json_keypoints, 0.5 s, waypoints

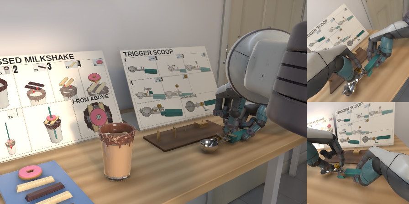R 679 133 18, 9 69 -71, 99 -13 0, 9, tips 24 37 153, 25 78 155, 9 55 78. L 684 214 65, 4 -2 -100, -90 43 -4, 1, tips 12 -43 153, 33 -73 155, 9 -56 87. Camera 223 967 396, 70 -66 -29, -68 -73 2
{"right": {"points": [668.2, 49.4, 103.6, 664.7, 134.7, 18.0, 693.7, 130.8, 18.0], "thumb": [23.9, 36.9, 153.0], "index": [24.6, 77.6, 155.2], "middle": [9.2, 55.4, 78.3]}, "left": {"points": [679.6, 216.4, 184.6, 674.6, 218.8, 64.3, 693.6, 209.7, 65.2], "thumb": [11.8, -43.0, 153.2], "index": [33.4, -73.3, 155.0], "middle": [8.9, -55.7, 86.7]}}

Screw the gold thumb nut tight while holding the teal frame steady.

{"right": {"points": [668.9, 50.4, 95.5, 669.3, 134.5, 9.4, 689.1, 131.9, 9.2], "thumb": [20.9, 48.9, 150.0], "index": [25.3, 64.5, 150.9], "middle": [9.2, 54.7, 78.9]}, "left": {"points": [681.6, 217.0, 183.5, 677.0, 219.2, 63.2, 695.0, 210.5, 64.0], "thumb": [4.6, -43.0, 153.7], "index": [40.2, -74.6, 155.0], "middle": [8.9, -55.8, 86.4]}}
